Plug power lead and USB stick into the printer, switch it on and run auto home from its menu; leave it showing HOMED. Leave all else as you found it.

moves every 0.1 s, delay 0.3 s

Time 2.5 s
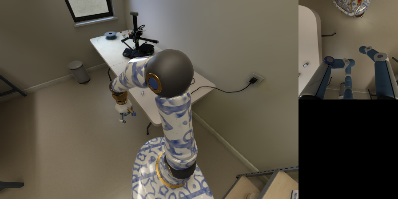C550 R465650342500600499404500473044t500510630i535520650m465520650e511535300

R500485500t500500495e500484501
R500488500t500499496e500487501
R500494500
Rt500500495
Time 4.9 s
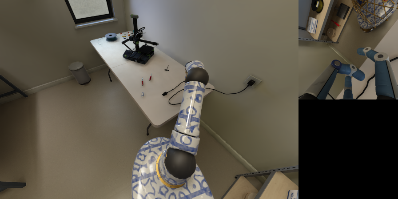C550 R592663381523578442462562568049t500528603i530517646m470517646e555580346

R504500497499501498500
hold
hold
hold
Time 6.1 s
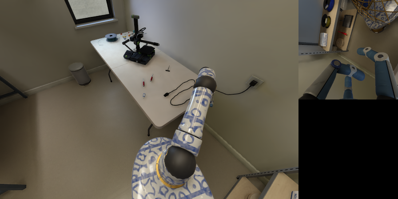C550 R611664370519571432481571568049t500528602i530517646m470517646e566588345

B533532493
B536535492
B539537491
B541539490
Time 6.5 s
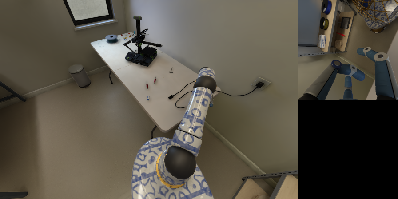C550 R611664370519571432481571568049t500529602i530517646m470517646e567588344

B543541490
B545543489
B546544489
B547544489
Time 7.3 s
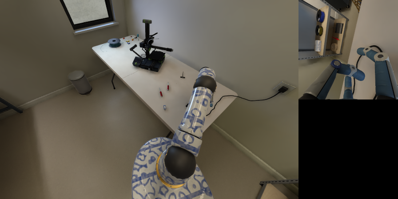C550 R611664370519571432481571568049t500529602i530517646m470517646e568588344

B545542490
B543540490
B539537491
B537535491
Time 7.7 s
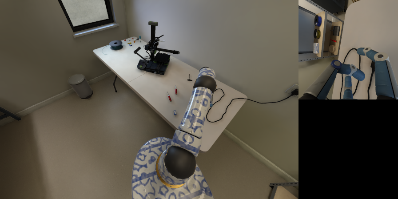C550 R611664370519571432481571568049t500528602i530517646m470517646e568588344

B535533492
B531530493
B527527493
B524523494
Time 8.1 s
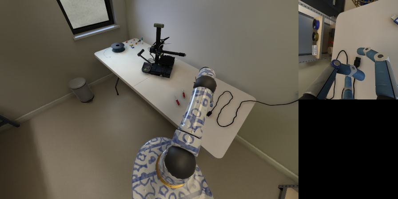C550 R611664370519571432481571568049t500529602i530517646m470517646e567588344

B520519495
B515514497
B510510498
B506506498
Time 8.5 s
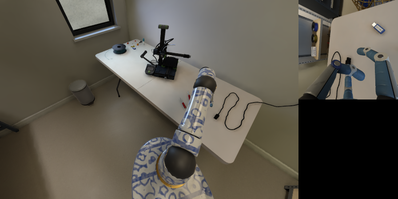C550 R611664370519571432481571568049t500529602i530517646m470517646e567588345

B503503498
B503501497
B506502493
B510504487
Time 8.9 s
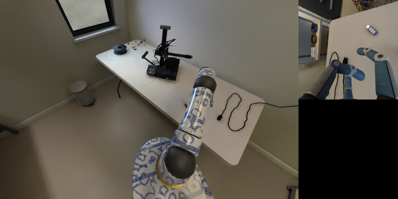C550 R611664370519571432481571568049t500528602i530517646m470517646e566588345

B515506481
B519507477
B522508472
B526509468
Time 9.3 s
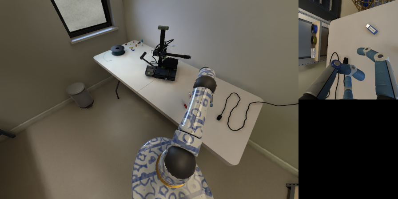C550 R611664370519571432481571568049t500529602i530517646m470517646e565588345

B529510464
B532511460
B535512456
B538513452
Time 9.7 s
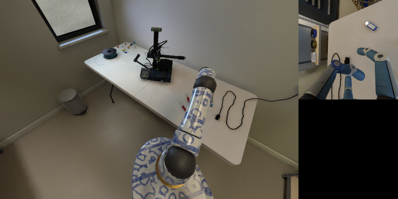C550 R611664370519571432481571568049t500528602i530517646m470517646e565588346

B541514450
B542515448
B545515444
B546515442
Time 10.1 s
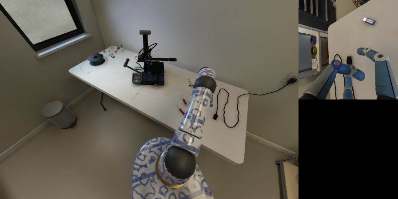C550 R611664370519571432481571568049t500529602i530517646m470517646e565588344

B547515442
B547516442
B548516440
B548516440
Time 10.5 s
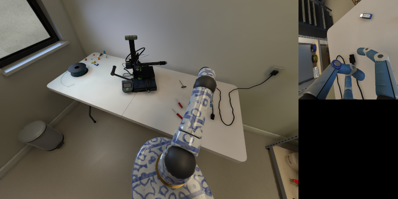C550 R611664370519571432481571568049t500528602i530517646m470517646e565588344

B548516441
B548516441
B547515442
B545515444
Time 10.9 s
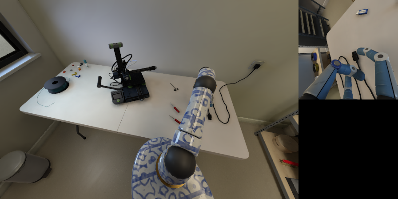C550 R611664370519571432481571568049t500529602i530517646m470517646e565588344

B544515445
B542514448
B539513452
B537513454
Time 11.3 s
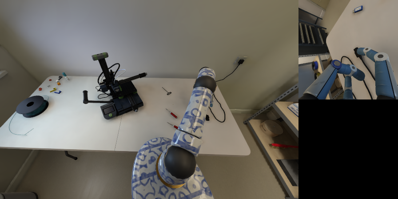C550 R611664370519571432481571568049t500528602i530517646m470517646e565588344

B534512457
B531511461
B527510466
B524509470
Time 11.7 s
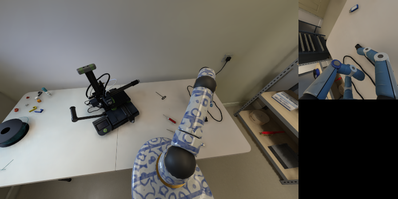C550 R611664370519571432481571568049t500528602i530517646m470517646e565588344

B521507474
B517506479
B513505484
B509503489
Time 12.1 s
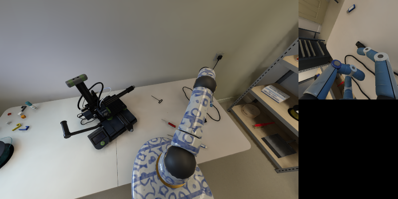C550 R611664370519571432481571568049t500529602i530517646m470517646e565588345

B505502494
hold
hold
hold
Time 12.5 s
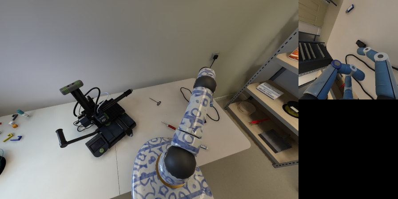C550 R611664370519571432481571568048t500528602i530517646m470517646e565588345

hold
R498506500
R497514501
R495525502
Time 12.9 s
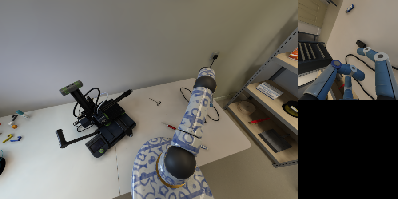C550 R611664370519571432481571568049t500529602i530517646m470517646e565588345

R494532503
R495527502
R496518501
R498509501
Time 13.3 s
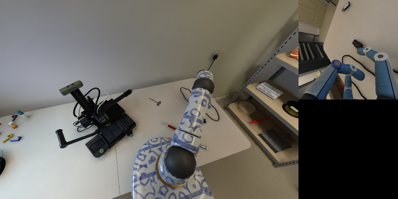C550 R609672370519571432481571568049t500528602i530517646m470517646e565592347

hold
R500500500
hold
R500500499
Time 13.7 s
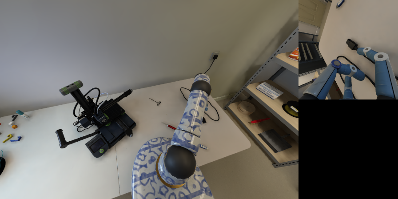C550 R608679371519571432481571568049t500529602i530517646m470517646e565598348

R500502496
R499505491500499500500
R498510485
R498513481500499500500
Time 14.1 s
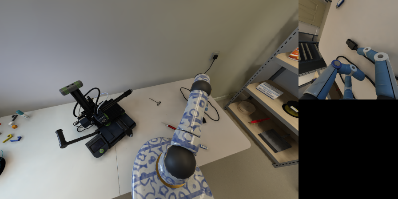C550 R608679371519571432481571568049t500529602i530517646m470517646e565597348

R499513482
R499512487500499501500
R500511492
R500509495500500500500
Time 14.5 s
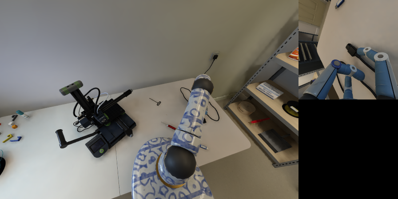C550 R607684364520571432480571568049t500528602i530517646m470517646e565593347

R500506496
R501505498
R501503499
hold
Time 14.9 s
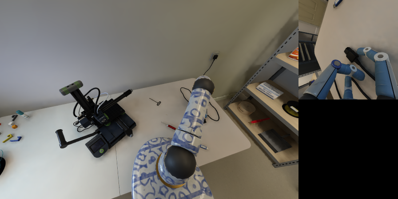C550 R607688361520571432480571568049t500529602i530517646m470517646e566593347

hold
hold
Ri492496502m508496502
hold
Ri492496502m508496502
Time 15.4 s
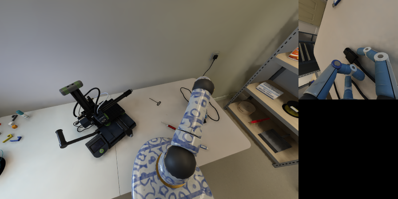C550 R607689360520571432480571568048t500528602i530517646m470517646e566593347

Ri492496501m508496501
Ri492495501m508495501
Ri490494499m510494499
Ri489494498m511494498
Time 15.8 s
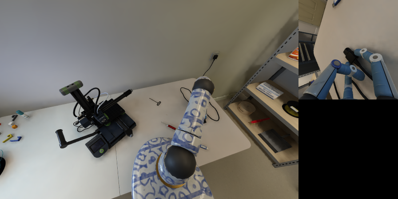C550 R607689360520571432480571568037t500529602i522513649m478513649e566593347

Ri487495497m513495497
hold
Ri487498496m513498496
hold
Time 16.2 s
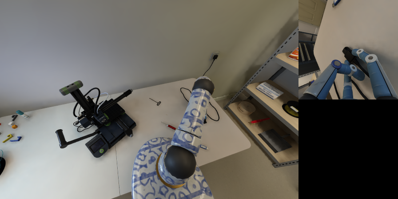C550 R607689360520571432480571568030t500528602i519508651m481508651e566593347

hold
R500496500
R500490500
R500483500
R500479500
R500481500
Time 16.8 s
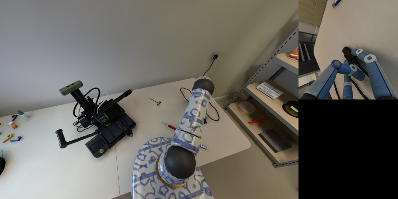C550 R607689360520571432480571568030t500528603i519507651m481507651e566593347

R500486500
R500493500
hold
hold
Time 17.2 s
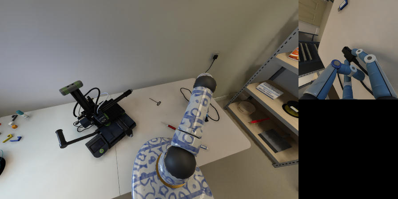C550 R607681360520571432480571568030t500529602i519507651m481507651e565587345

R497494501501501500500
R494486502502502501500
R489474504504504502500
R484464507506507502500
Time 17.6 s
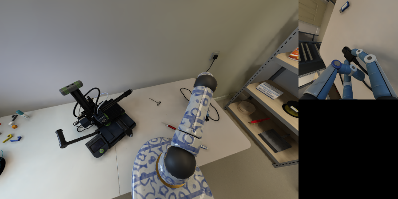C550 R607679360520571432480571568030t500528602i519507651m481507651e565586345

R480456508507509503500
R479452509507509504500
R479452509507509504500
R477452509507510504500
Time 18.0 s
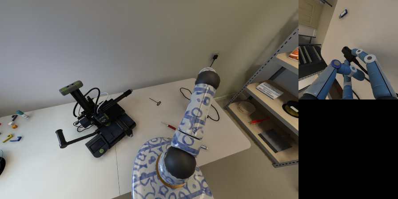C550 R603671362516574435482567572030t500529602i519507651m481507651e563577342

R475454510506510504500
R474456511506510504500
R470457513506510504500
R467460514506510504500
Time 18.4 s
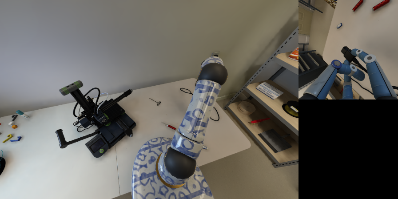C550 R594651366504582442489558581030t500528602i519507651m481507651e560564334

R465463515505510504500
R463467516505509504500e493490493
R460470517505509504500
R459474517505509503500
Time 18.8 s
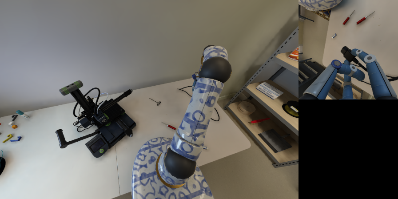C550 R579630372490587452500548588030t500528602i519507651m481507651e555556329

R456477519505508503500
R454480519505508503500
R454484519505508503500
R452486520505507503500
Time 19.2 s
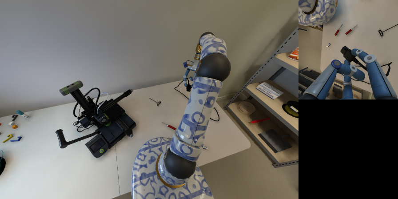C550 R562617380480590461510542590030t500529602i519507651m481507651e551552327

R452487520504507503500
R453487520504507503500
R453487520505507503500
R453487519505507503500
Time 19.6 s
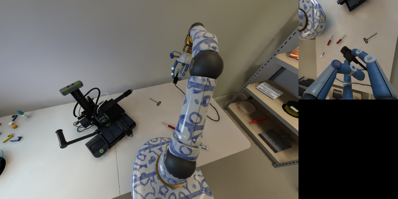C550 R541609389473591470519536591030t500528603i519507651m481507651e544550328

R453487519504507504500
R452487520504507504500
R453491520504508503500
R453497520503508504500
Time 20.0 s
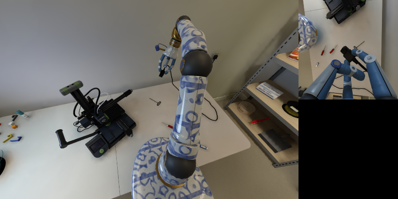C550 R520604398467592478527531591030t500529602i518508651m481507651e538551330

R459513518500508504500
R467530516496508504500
R479542511494507503500
R488550507493507502500
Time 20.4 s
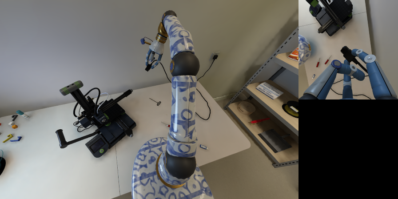C550 R499600407461591486536529589030t500528602i518508651m481506651e530556335

R494553503493506502500
R496553502492505501500
R495552501492504501500
R492551499493503501500
